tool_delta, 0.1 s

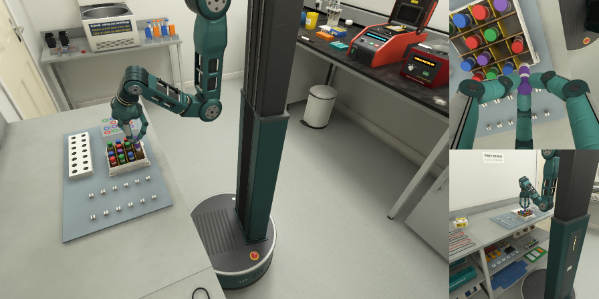R -317 568 722, 0 100 0, 91 0 -42, 13, tips 0 -14 152, 13 7 152, -13 8 152. Base. Camera 705, 0 65 76, 100 0 0

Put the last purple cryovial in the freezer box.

R500500508499499500487t500508496i490494494m510494494 B500500500
